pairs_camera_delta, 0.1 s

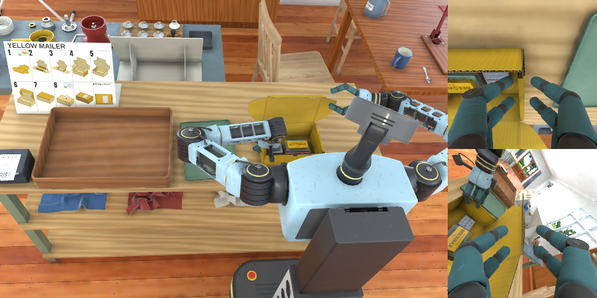R 415 -191 1451, -97 -8 21, 2 -95 -31, 41, tips 19 -29 131, 19 28 131, -19 28 131, -19 -28 131. L 162 -11 1524, -8 26 96, -100 0 -9, 24, tips 19 20 131, 19 -21 131, -19 -20 131, -19 20 131. Base. Camera 1275, 7 -60 -79

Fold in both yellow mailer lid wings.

R: position x=+17 y=+4 z=+8 rotation rx=+15.1 ry=+0.4 rz=-3.5 grip=+1 thumb thumb_x=+0 thumb_y=+0 thumb_z=+0 index index_x=+0 index_y=+1 index_z=+0 middle middle_x=+0 middle_y=+1 middle_z=+0 ring ring_x=+0 ring_y=-1 ring_z=+0 | L: position x=-4 y=-10 z=-24 rotation rx=-1.6 ry=+3.2 rz=-1.9 grip=+15 thumb thumb_x=+0 thumb_y=+9 thumb_z=+0 index index_x=+0 index_y=-8 index_z=+0 middle middle_x=+0 middle_y=-9 middle_z=+0 ring ring_x=+0 ring_y=+9 ring_z=+0 | base forward=+0 left=+0 turn_left=+0.0
